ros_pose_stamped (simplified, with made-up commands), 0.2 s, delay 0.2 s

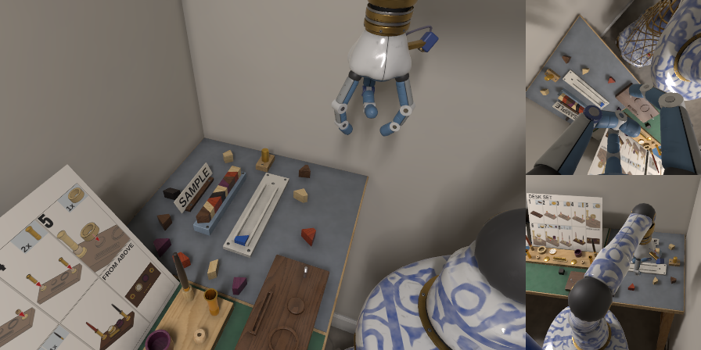R 227 -231 289, 0 0 -100, 0 100 0, 48, tips 0 27 108, 30 17 147, -30 17 146. Base. Camera 348 259 606, 8 -73 -67, -100 -9 -2
pose: {position: {x: 0.2267, y: -0.2315, z: 0.2888}, orientation: {x: 0.000, y: -1.000, z: 0.000, w: 0.000}}
gripper: {position: 0.0480}
thumb: {thumb_x: 0.0000, thumb_y: 0.0273, thumb_z: 0.1076}
index: {index_x: 0.0297, index_y: 0.0172, index_z: 0.1465}
middle: {middle_x: -0.0297, middle_y: 0.0172, middle_z: 0.1465}
base: {forward: 0.0000, left: 0.0000, turn_left: 0.000}

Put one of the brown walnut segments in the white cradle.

pose: {position: {x: 0.2380, y: -0.2313, z: 0.2836}, orientation: {x: 0.000, y: -1.000, z: 0.000, w: 0.000}}
gripper: {position: 0.0483}
thumb: {thumb_x: 0.0000, thumb_y: 0.0285, thumb_z: 0.1014}
index: {index_x: 0.0297, index_y: 0.0172, index_z: 0.1463}
middle: {middle_x: -0.0297, middle_y: 0.0173, middle_z: 0.1463}
base: {forward: 0.0000, left: 0.0001, turn_left: 0.000}
